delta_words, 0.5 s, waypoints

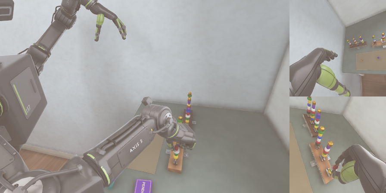R 99 439 444, -6 98 17, 92 -1 40, 9, tips 15 30 124, 15 64 125, 7 44 74, -10 41 66, -22 39 60. L -153 105 758, 0 100 0, -97 0 -24, 96, tips 15 12 123, 21 -106 124, 4 -106 125, -13 -107 122, -28 -104 102. Base. Camera 544, -2 47 88, 100 4 0

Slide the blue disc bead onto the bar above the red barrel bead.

R left 50 up 70 away 8 tipaway 0 open 5t500497500i500503500m500500500r500500499l500501499 L right 0 tipaway 0 B500500500
